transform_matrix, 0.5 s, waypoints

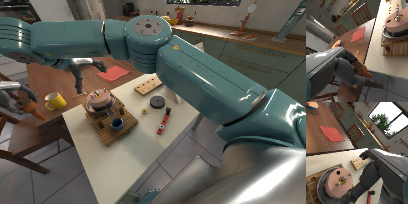R 619 -56 242, 6 -9 -99, 56 -82 11, 96, tips 15 -26 114, 21 120 116, 4 120 116. L 681 197 194, 0 0 -100, -82 57 0, 46, tips 15 -14 124, 21 -74 125, 3 -75 124. Base. Camera 162 -47 494, 57 -41 -71, -59 -81 0
right matrix: 0.829 0.556 0.057 0.619 0.559 -0.824 -0.092 -0.056 -0.004 0.108 -0.994 0.242; gripper: 0.096; thumb: 0.015 -0.026 0.114; index: 0.021 0.120 0.116; middle: 0.004 0.120 0.116
left matrix: -0.570 -0.821 -0.002 0.681 -0.821 0.570 0.000 0.197 0.001 0.001 -1.000 0.194; gripper: 0.046; thumb: 0.015 -0.014 0.124; index: 0.021 -0.074 0.125; middle: 0.003 -0.075 0.124
base: 0.000 0.000 0.000

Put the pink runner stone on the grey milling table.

right matrix: 0.869 0.492 0.050 0.621 0.495 -0.864 -0.096 -0.057 -0.004 0.108 -0.994 0.161; thumb: 0.015 -0.026 0.115
left matrix: -0.570 -0.821 -0.002 0.681 -0.821 0.570 0.000 0.197 0.001 0.002 -1.000 0.194; gripper: 0.032; thumb: 0.016 -0.041 0.119; index: 0.020 -0.057 0.121; middle: 0.004 -0.064 0.121
